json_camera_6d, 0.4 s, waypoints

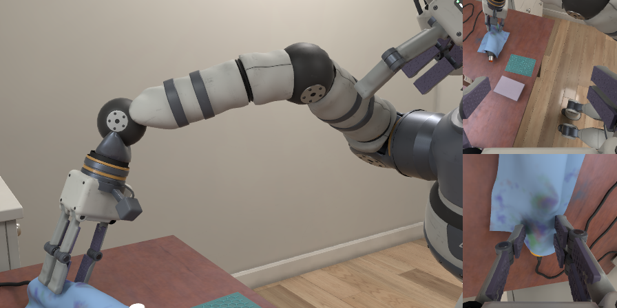R -231 173 725, -33 94 1, -58 -19 -79, 39. L 177 -76 577, -52 56 64, 66 -20 72, 120. Camera 1130, -1 -98 -20
{"right": {"position": [-0.231, 0.173, 0.725], "rotation": [0.745, 0.267, -0.611, -0.579, -0.195, -0.792], "gripper": 0.039}, "left": {"position": [0.177, -0.076, 0.577], "rotation": [-0.536, -0.801, 0.268, 0.663, -0.202, 0.721], "gripper": 0.120}}

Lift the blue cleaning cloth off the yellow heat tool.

{"right": {"position": [-0.230, 0.173, 0.725], "rotation": [0.740, 0.264, -0.618, -0.585, -0.199, -0.786], "gripper": 0.029}, "left": {"position": [0.177, -0.076, 0.577], "rotation": [-0.536, -0.801, 0.268, 0.663, -0.202, 0.721], "gripper": 0.120}}
